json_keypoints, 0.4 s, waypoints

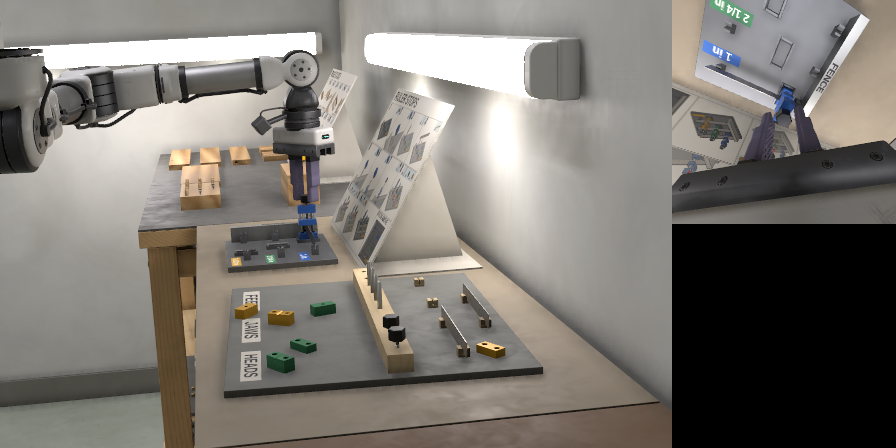R 677 384 99, 0 0 -100, -63 78 0, 26. Base. Camera 511 -1314 404, 12 97 -21, 99 -14 -5
{"arm": {"points": [677.9, 383.9, 218.8, 691.9, 366.0, 98.8, 663.1, 401.9, 98.9]}, "base": [0.0, 0.0, 0.000]}

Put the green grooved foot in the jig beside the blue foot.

{"arm": {"points": [678.3, 384.0, 223.3, 691.2, 366.8, 103.2, 663.7, 401.1, 103.4]}, "base": [0.0, -0.1, 0.000]}
